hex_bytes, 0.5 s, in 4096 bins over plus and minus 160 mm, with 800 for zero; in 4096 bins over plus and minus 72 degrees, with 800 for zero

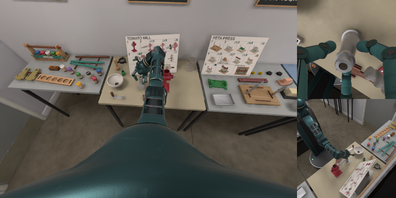R -55 623 528, -18 98 0, 98 18 3, 41, tips 0 -29 152, 25 14 153, -25 14 153. Base. Camera 721, 0 86 51, 100 0 0

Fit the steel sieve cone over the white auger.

80180180F800800800EBD80087180079A7C58028657C6802800800800
